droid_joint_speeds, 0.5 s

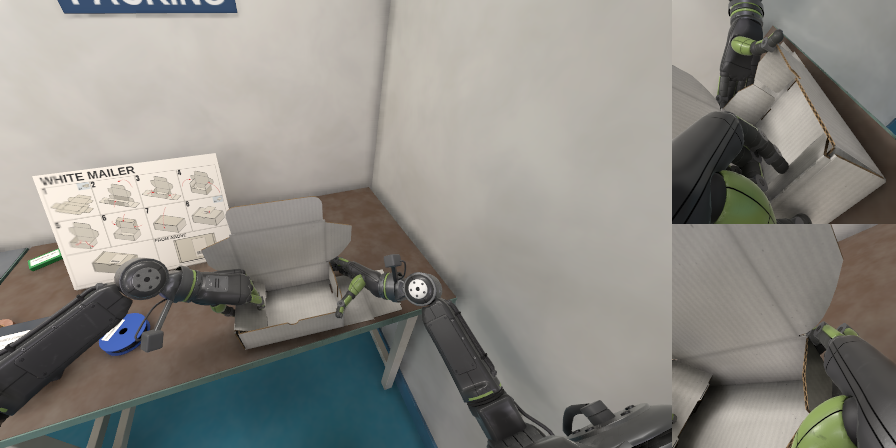R joints 2 18 0 107 65 -58 30, 470 -127 903, 4 90 -44, 99 -8 -7, 96, tips 30 -39 104, 21 129 107, 4 130 108, -13 131 105, -31 126 83. L joints 55 38 -63 95 93 -58 -58, 474 62 906, 18 -16 -97, 11 98 -14, 24, tips 15 -21 124, 15 -75 125, 6 -44 71, -10 -41 62, -22 -40 57. Torso joints 449. Base. Head -18 40. Camera 101 -27 1428, 73 -24 -64, -31 -95 0

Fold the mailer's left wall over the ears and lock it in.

[0.04, 0.03, 0.01, 0.02, -0.02, -0.07, 0.12, 0.00, -0.003, -0.001, 0.002, 0.002, 0.002, 0.000, 0.000, 0.000, 0.000, 0.000, 0.000, 0.000, 0.000, 0.000, 0.000, 0.00, 0.00, 0.00, 0.01, 0.00, 0.00, 0.00, 0.78, 0.000, -0.003, 0.000, 0.000, 0.006, 0.002, 0.000, 0.002, 0.006, 0.000, 0.000, 0.006, 0.000, 0.000, 0.003, 0.000, 0.000, 0.000, 0.002, 0.00, 0.00]
